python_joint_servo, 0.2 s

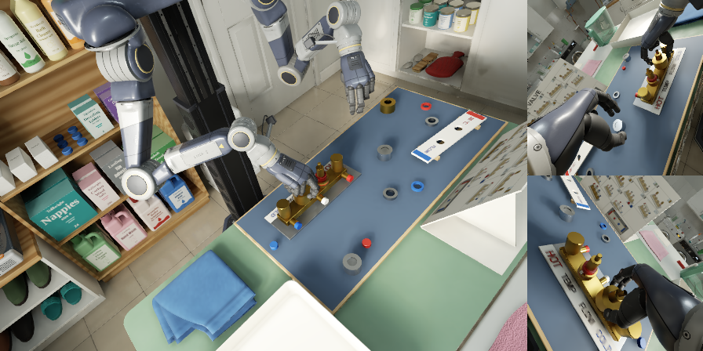R joints 55 28 -100 108 12 -68 27, 414 -41 81, -1 0 -100, 90 44 -1, 41, tips 14 18 124, 25 75 125, 6 74 125, -10 43 56, -22 41 51. L joints 75 16 -58 124 42 -100 -31, 383 223 189, 0 0 -100, -82 57 -1, 38, tips 15 -20 124, 24 -73 125, 6 -74 125, -10 -41 66, -21 -39 59. Torso joints 707. Base. Camera 894 -388 780, -62 33 -71, 64 74 -22
right.servo_j([0.962, 0.488, -1.742, 1.879, 0.211, -1.183, 0.476])
right.gripper.move(0.041)
right.move_thumb(0.014, 0.018, 0.124)
right.move_index(0.025, 0.075, 0.125)
right.move_middle(0.006, 0.074, 0.125)
right.move_ring(-0.010, 0.043, 0.056)
right.move_little(-0.022, 0.041, 0.051)
left.servo_j([1.313, 0.272, -1.008, 2.157, 0.728, -1.747, -0.539])
left.gripper.move(0.038)
left.move_thumb(0.015, -0.020, 0.124)
left.move_index(0.024, -0.073, 0.125)
left.move_middle(0.006, -0.074, 0.125)
left.move_ring(-0.010, -0.041, 0.066)
left.move_little(-0.021, -0.039, 0.059)
torso.move(0.707)
base.move(0.000, 0.000, 0.000)

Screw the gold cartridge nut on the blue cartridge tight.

right.servo_j([0.754, 0.299, -1.579, 1.856, -0.176, -1.417, 0.850])
right.gripper.move(0.027)
right.move_thumb(0.019, 0.056, 0.111)
right.move_index(0.022, 0.054, 0.120)
right.move_middle(0.005, 0.055, 0.118)
right.move_little(-0.021, 0.041, 0.052)
left.servo_j([1.312, 0.274, -1.007, 2.155, 0.730, -1.745, -0.538])
left.move_thumb(0.015, -0.019, 0.124)
left.move_middle(0.006, -0.075, 0.126)
left.move_ring(-0.010, -0.040, 0.065)
left.move_little(-0.021, -0.039, 0.060)
